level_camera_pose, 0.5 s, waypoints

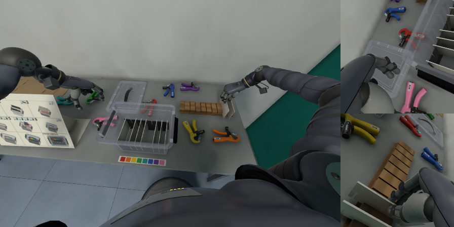R 352 531 487, 0 100 0, -100 0 8, 0, tips 15 39 126, 24 54 126, 6 54 127, -10 40 66, -21 39 59. L -351 378 337, -12 98 -14, -61 -19 -77, 75, tips 15 -2 124, 24 -92 125, 6 -92 125, -10 -40 66, -21 -39 59. Base. Camera 623, 0 81 59, 100 0 0
R588633372500600500400500508000t500500500i500500500m500500500r500500500l500500500 L412594334488598486439481423075t500500500i500500500m500500500r500500500l500500500 B500500500

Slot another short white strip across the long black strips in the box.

R577618367500600500400500508000t501514495i498495497m499495496r500500495l501501495 Lt500499501i500500501
